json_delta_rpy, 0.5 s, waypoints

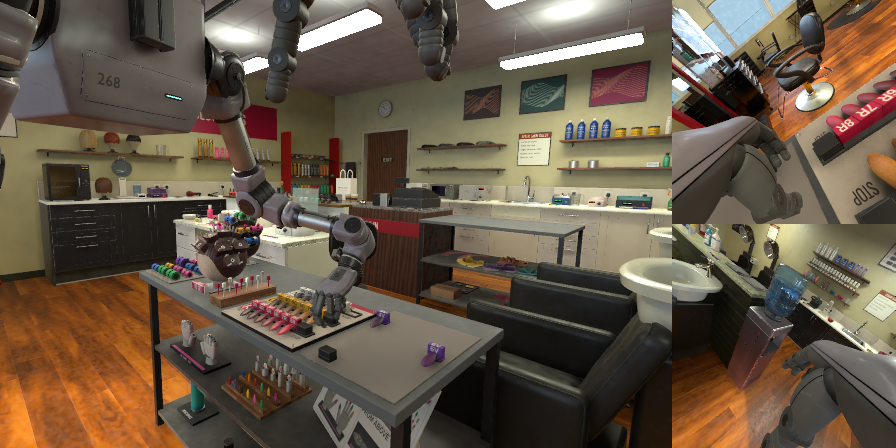R 541 -208 504, 6 12 -99, 100 3 7, 96, tips 15 -12 123, 26 105 124, 5 106 125, -16 106 122, -40 102 103. L 261 369 68, 0 0 -100, 32 95 0, 42, tips 15 -18 124, 23 -75 125, 5 -75 125, -11 -40 65, -27 -38 59. Base. Camera 639 -451 431, -40 91 -13, 91 41 1

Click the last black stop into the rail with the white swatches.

{"right": {"position": {"x": 0.2, "y": -0.4, "z": 0.2}}, "left": {"position": {"x": 33.0, "y": -80.5, "z": -17.2}, "rotation": {"roll": 0.0, "pitch": 0.0, "yaw": -1.0}, "grip": 0.43, "thumb": {"thumb_x": 0.1, "thumb_y": -0.1, "thumb_z": 0.1}, "index": {"index_x": 0.2, "index_y": 0.2, "index_z": -0.1}, "middle": {"middle_x": 0.0, "middle_y": 0.3, "middle_z": -0.1}, "ring": {"ring_x": -0.2, "ring_y": 0.1, "ring_z": 0.4}, "little": {"little_x": -0.2, "little_y": -0.1, "little_z": 0.3}}}
